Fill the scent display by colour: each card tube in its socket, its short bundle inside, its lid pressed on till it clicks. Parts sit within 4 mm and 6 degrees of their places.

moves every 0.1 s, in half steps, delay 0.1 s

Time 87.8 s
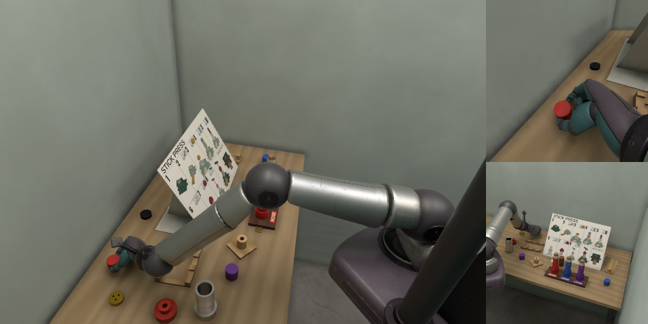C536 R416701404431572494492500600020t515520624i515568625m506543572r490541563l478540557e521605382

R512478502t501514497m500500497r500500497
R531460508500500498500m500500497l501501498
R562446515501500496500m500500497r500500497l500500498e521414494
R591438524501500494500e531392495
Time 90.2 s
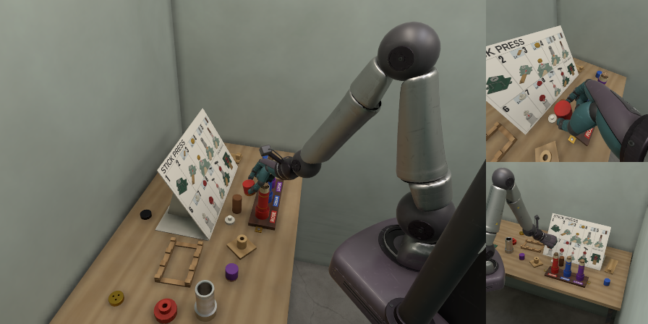C536 R517658449446584496492499600020t515521624i514568626m506544563r490542556l478542551e579539397

R563492556499500494500
R539504533
R520506516
Rt500513497i503486496m500501499r500501499
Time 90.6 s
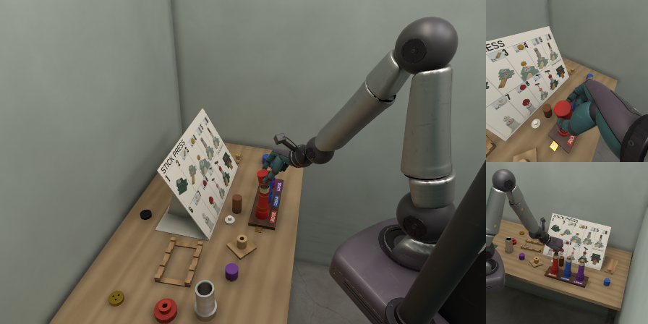C536 R527657458448586496492500600020t515521624i514568626m506544563r490542556l478542551e588537401

hold
hold
hold
hold
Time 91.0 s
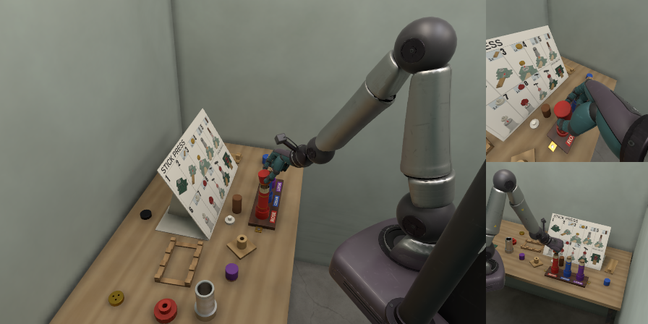C536 R528657458449586496492500600021t514520624i516567625m506545562r490543556l478542551e588538402

hold
R502506502
R501514504500500502500
R499520506
R499520504
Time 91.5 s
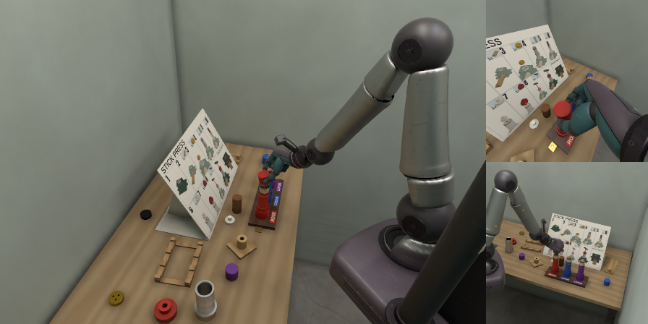C536 R528659459448585496492500600021t514520624i516567625m506545562r490543556l478542551e587539404

R500518500
R500514498
Rt502514498i501487497
R502504498
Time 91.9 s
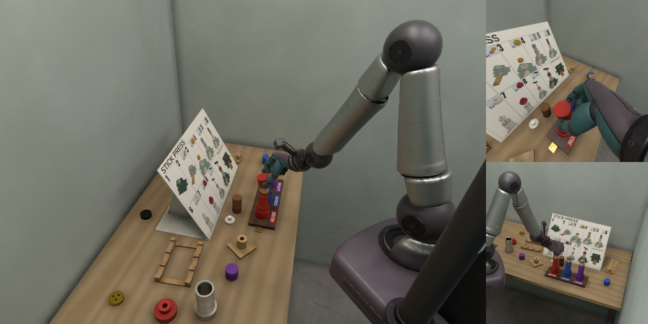C536 R527662459448585496492500600021t514520624i516567625m506545562r490543556l478542551e585540406

R506502501
R508500499
R508500499
R508500499
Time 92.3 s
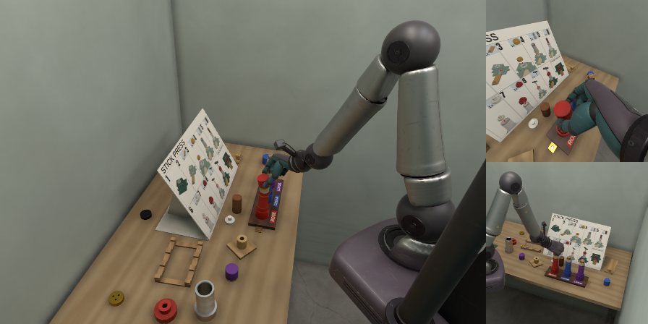C536 R528663459448585496492500600021t515521624i515568626m506545562r490543556l478542551e584540407

R508502499499500504500
R508504499499500508500
R510506500499500518500
R510508500497500526500
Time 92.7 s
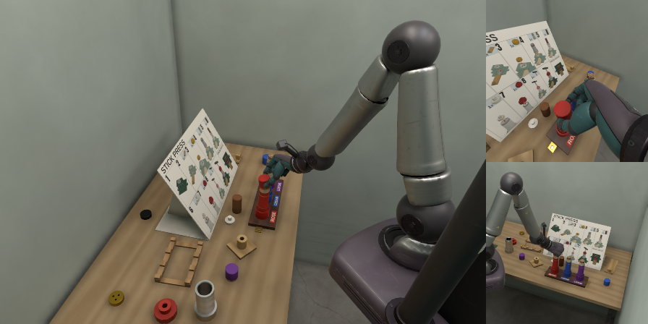C536 R528663459446584495492500600021t515521624i515568626m506545562r490543556l478542551e585541409

R512512500496500532500e516526562
R510512500496500532500e514528561
Re508522544
hold
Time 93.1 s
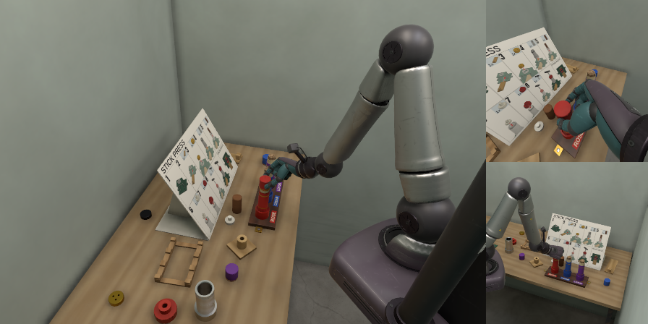C536 R529665459433574494492501600021t515521624i515568626m506545562r490543556l478542551e588544418

R503500496499500506500
hold
hold
hold
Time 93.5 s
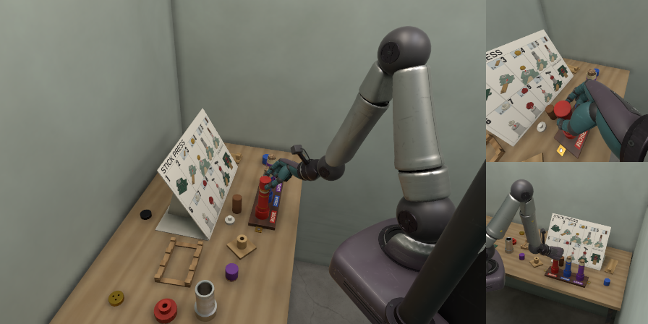C536 R529665459430571494492501600021t515521624i515568626m506545562r490543556l478542551e589546421

R502506498t501507499i501493499
R502514498t500499500i500499500
Rt500498500i500502500
R500508498502500498500t500496500i500504500
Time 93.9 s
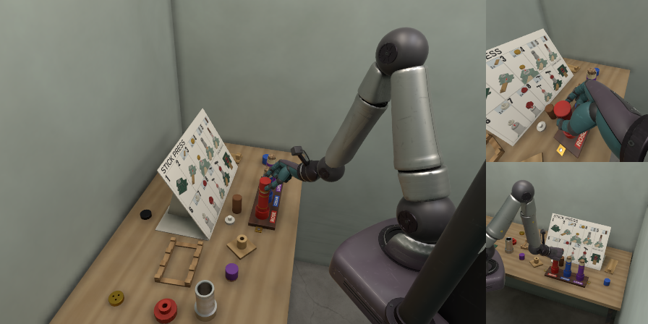C536 R529667459430571494492501600024t515519625i515569626m506545562r490543556l478542551e588547423

R500496498503500496500t500495500i500508500m500499503r500499502l500499501
R500486498504502490500t500497500i500506500m500498507r500496503l500499504
R500468500505502481500t500501500m500498507r500499505l500499503
R500452500507502473500i500500499m500499507r500499504l501499506
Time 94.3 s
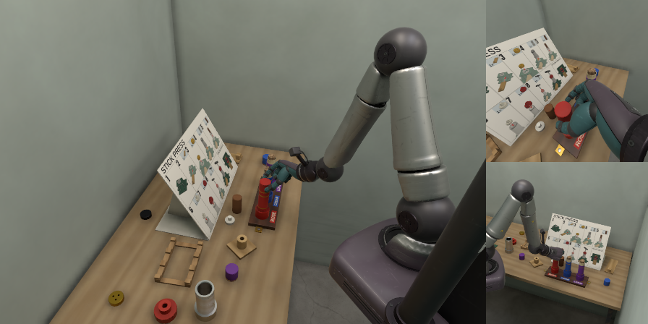C536 R529666459432574495493500600030t515515625i515576626m506544567r490540558l478540554e587546421

R497450506506502465500m500500505r500501505l501499504
R496458511505502460500t500501500l501499504
R490472521503500458500m500501502r500500503
R487486526501500458500
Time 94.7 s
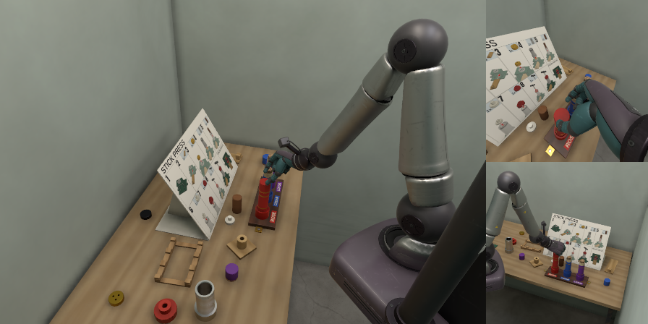C536 R529660461449586499494498600027t515517625i515576625m506543573r490541564l479539559e587539406

R488502524500498465500m500500501r500500502
R491518519499498473500r500499501
R500526512499498484500
R505530507
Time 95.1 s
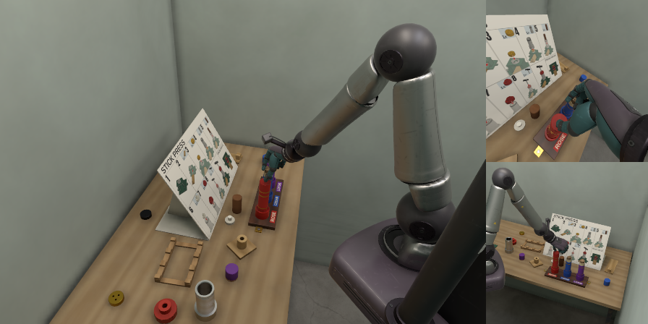C536 R528661465466594498492499600028t515517625i515576625m506544574r490540566l479539560e577540397

R508528501
R509534497
Rt495502500
Rt492503500
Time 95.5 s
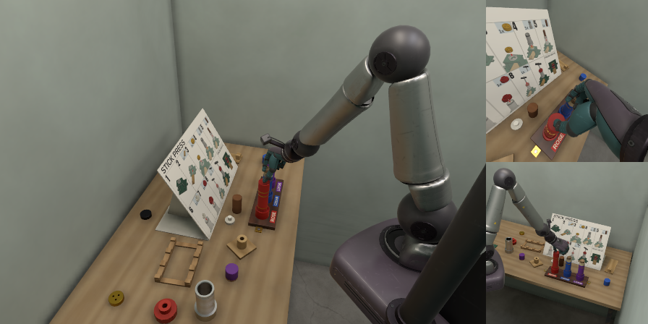C536 R529662465468595497492501600029t522516624i515576625m506543574r490540566l479539560e575541398

Rt489503500
Rt488503500
Rt486504500
Rt486504500
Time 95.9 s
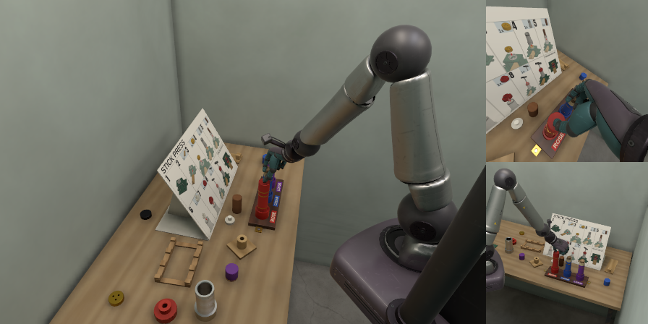C536 R529662465468594496492501600028t521516624i515576625m506543574r490540566l479539560e576541399

Rt485504500
Rt485504500
R503522496t484493500i500510501
R503510496t484491499i500510500
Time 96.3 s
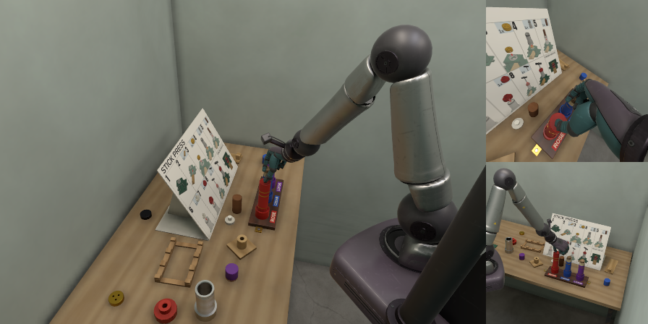C536 R529662465467594496492502600028t518517624i515576625m506543574r490540566l479539560e576541399

R513498508504502499500t485490499i500507500
R530486526506504501500t487492499
R549490547507506507500t490494498
R560504565506508511500t498498499e550504572
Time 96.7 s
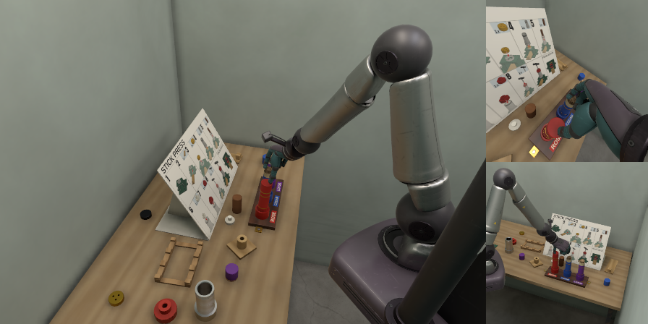C536 R532661469467595497494501600044t503505624i515586625m506543574r490540566l479539560e578540399

R565522579505510515500t509501501e552516597
R563536592503510517500t511503501e553530613
R559542604503510519500t509503501
R553542615502510521500
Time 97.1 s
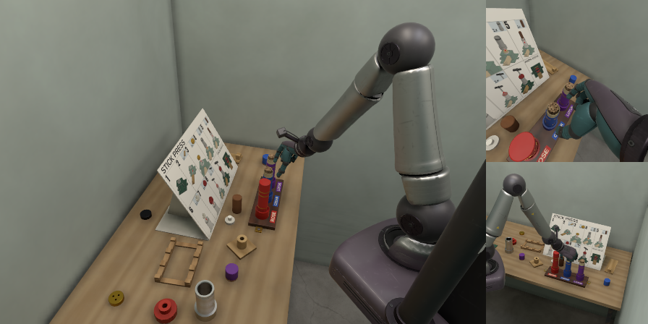C536 R541665481461592501499498600043t512507624i515586625m506543574r490540566l479539560e585542412

R546542622502512521500
R537538626502512521500
R528536631502512521500
R517534633502510521500
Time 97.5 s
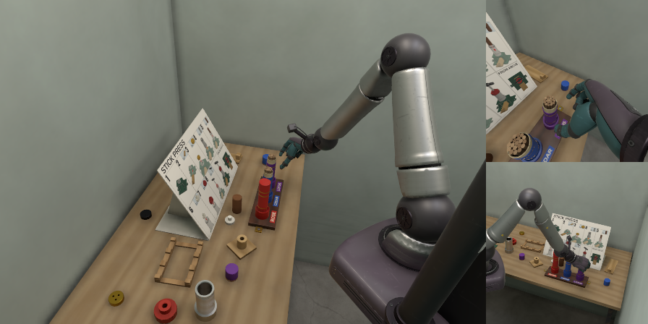C536 R547672502451587504505498600042t515508625i515586625m506543574r490540566l479539560e596552431

R509534634500510520500
R503538631500510520500
R498546628500510520500
R490556614501510518500
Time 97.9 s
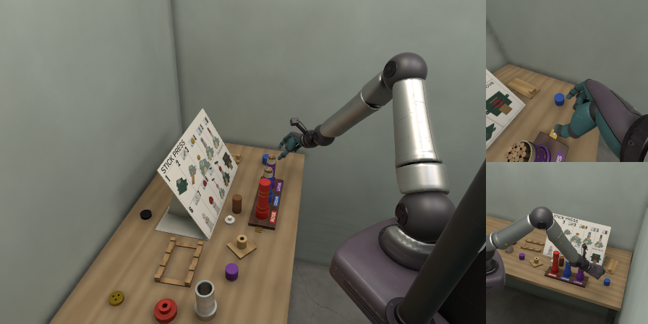C536 R548678524441580507511499599042t515508625i515586625m506543574r490540566l479539560e607566447

R485564599501510518500
R480562568502508514500
R483550540500506510500
R487530514
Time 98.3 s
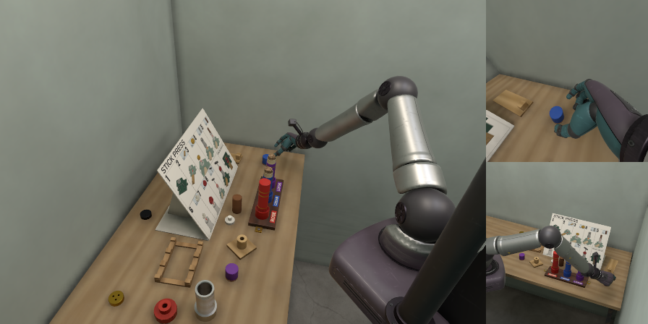C536 R546688540434574511516500599042t515508625i515586625m506543574r490540566l479539560e613585458

R491514503
hold
hold
hold
